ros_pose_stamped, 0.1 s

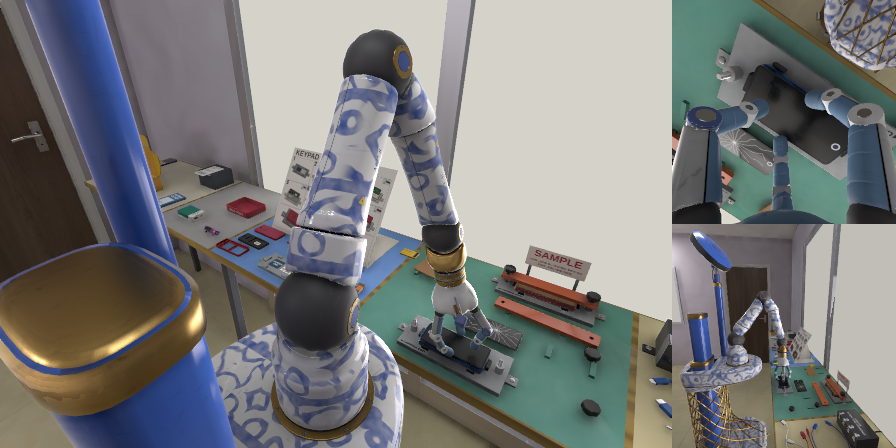R 365 -132 44, -1 -29 -96, 5 96 -29, 50, tips 0 -26 144, 33 14 146, -33 14 146. Base. Camera -211 -231 623, 71 51 -48, 57 -82 -3
pose: {position: {x: 0.3652, y: -0.1325, z: 0.0444}, orientation: {x: -0.024, y: -0.989, z: 0.146, w: 0.002}}
gripper: {position: 0.0496}
thumb: {thumb_x: 0.0000, thumb_y: -0.0264, thumb_z: 0.1441}
index: {index_x: 0.0331, index_y: 0.0137, index_z: 0.1462}
middle: {middle_x: -0.0333, middle_y: 0.0142, middle_z: 0.1462}
base: {forward: 0.0000, left: 0.0000, turn_left: 0.000}

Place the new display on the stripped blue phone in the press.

pose: {position: {x: 0.3650, y: -0.1324, z: 0.0427}, orientation: {x: -0.024, y: -0.989, z: 0.146, w: 0.002}}
gripper: {position: 0.0349}
thumb: {thumb_x: 0.0000, thumb_y: -0.0261, thumb_z: 0.1440}
index: {index_x: 0.0204, index_y: 0.0114, index_z: 0.1430}
middle: {middle_x: -0.0204, middle_y: 0.0124, middle_z: 0.1430}
